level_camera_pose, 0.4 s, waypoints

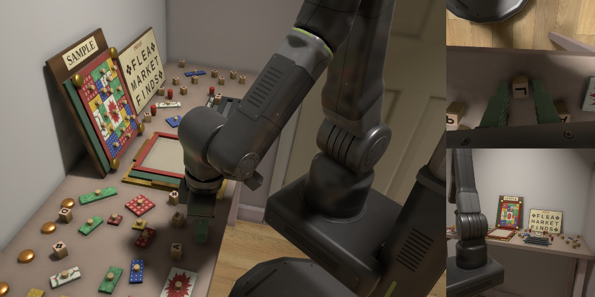R -1 547 486, 0 100 0, -6 0 -100, 27. Camera 575, 4 58 81, 100 -7 0
R500637372500600500494500400027

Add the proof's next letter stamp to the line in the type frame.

R500637372500600500494500400000
